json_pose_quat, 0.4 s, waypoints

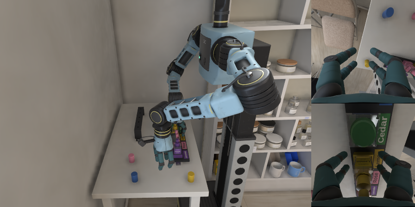R 253 -4 39, -1 0 -100, -100 4 1, 69, tips 18 -43 131, 19 42 131, -19 43 131, -19 -43 131. L 343 362 165, 0 0 -100, 20 -98 0, 30, tips 19 23 131, 19 -23 131, -19 -22 131, -19 22 131. Base. Camera 373 977 741, -1 -89 -46, -100 4 -4
{"right": {"position": [0.253, -0.004, 0.039], "rotation": [0.004, 0.691, -0.723, -0.001], "gripper": 0.069, "thumb": [0.018, -0.043, 0.131], "index": [0.019, 0.042, 0.131], "middle": [-0.019, 0.043, 0.131], "ring": [-0.019, -0.043, 0.131]}, "left": {"position": [0.343, 0.362, 0.165], "rotation": [0.001, 0.995, 0.099, -0.001], "gripper": 0.030, "thumb": [0.019, 0.023, 0.131], "index": [0.019, -0.023, 0.131], "middle": [-0.019, -0.022, 0.131], "ring": [-0.019, 0.022, 0.131]}, "base": [0.000, 0.000, 0.000]}

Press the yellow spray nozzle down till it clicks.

{"right": {"position": [0.253, 0.005, 0.025], "rotation": [0.002, 0.691, -0.723, -0.001], "thumb": [0.018, -0.042, 0.131], "index": [0.019, 0.043, 0.131]}, "left": {"position": [0.343, 0.361, 0.166], "thumb": [0.019, 0.022, 0.131], "middle": [-0.019, -0.023, 0.131], "ring": [-0.019, 0.023, 0.131]}}
